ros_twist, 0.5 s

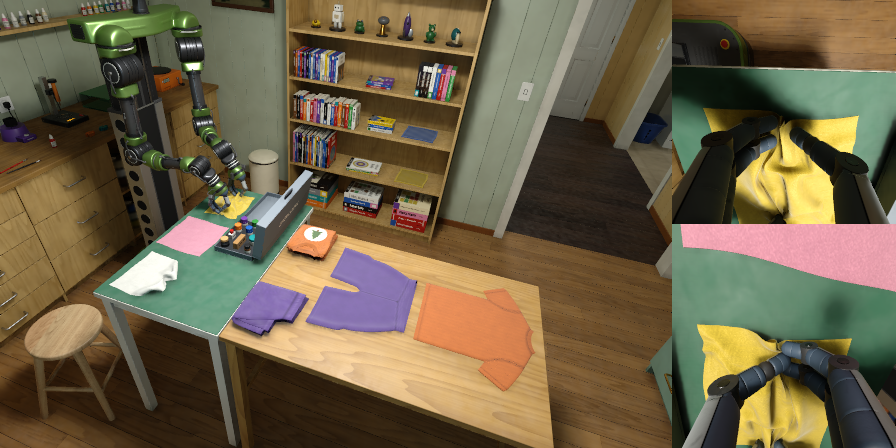R 467 -221 816, -1 0 -100, -97 -25 1, 0, tips 0 -2 139, 12 6 144, -12 3 143. L 466 -58 817, -1 0 -100, 100 -6 -1, 13, tips 0 15 145, 12 -15 146, -12 -14 146. Base. Camera 1446 -1533 1895, -24 78 -58, 94 33 6

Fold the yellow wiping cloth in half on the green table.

right_twist: {linear: {x: 0.000, y: 0.000, z: 0.000}, angular: {x: 0.00, y: 0.00, z: 0.00}}
right_gripper: {position: 0.000}
right_thumb: {thumb_x: 0.000, thumb_y: 0.005, thumb_z: -0.002}
right_index: {index_x: 0.000, index_y: -0.005, index_z: 0.000}
right_middle: {middle_x: 0.000, middle_y: -0.006, middle_z: -0.001}
left_twist: {linear: {x: 0.000, y: 0.000, z: 0.001}, angular: {x: 0.00, y: 0.00, z: 0.00}}
left_gripper: {position: 0.000}
left_thumb: {thumb_x: 0.000, thumb_y: -0.012, thumb_z: 0.001}
left_index: {index_x: 0.000, index_y: 0.001, index_z: 0.001}
left_middle: {middle_x: 0.000, middle_y: 0.015, middle_z: 0.000}
cmd_vel: {linear: {x: 0.000, y: 0.000}, angular: {z: 0.000}}
